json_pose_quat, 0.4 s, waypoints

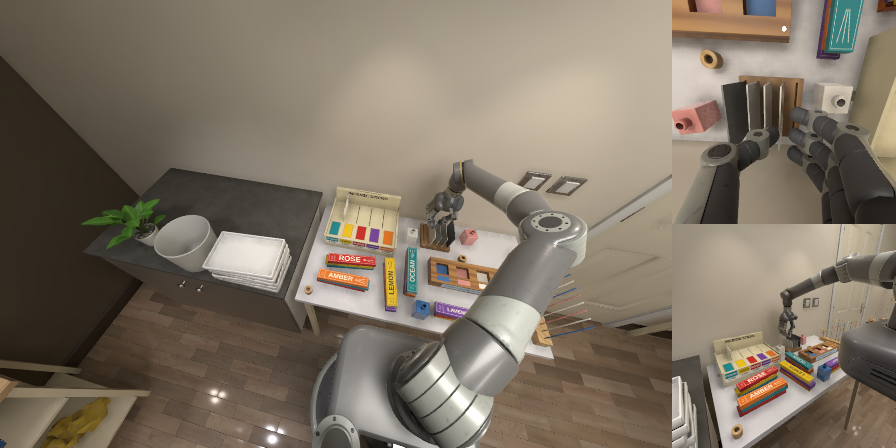R 740 -138 141, 0 0 -100, 0 100 0, 12, tips 0 -19 176, 30 16 178, 0 16 178, -30 16 178. Base. Camera 13 173 951, 59 14 -79, 22 -97 0
{"arm": {"position": [0.740, -0.138, 0.141], "rotation": [0.001, 0.000, 1.000, -0.002], "gripper": 0.012, "thumb": [0.000, -0.019, 0.176], "index": [0.030, 0.016, 0.178], "middle": [0.000, 0.016, 0.178], "ring": [-0.030, 0.016, 0.178]}, "base": [0.000, 0.000, 0.000]}

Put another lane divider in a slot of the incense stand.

{"arm": {"position": [0.740, -0.136, 0.092], "index": [0.030, 0.017, 0.178]}}
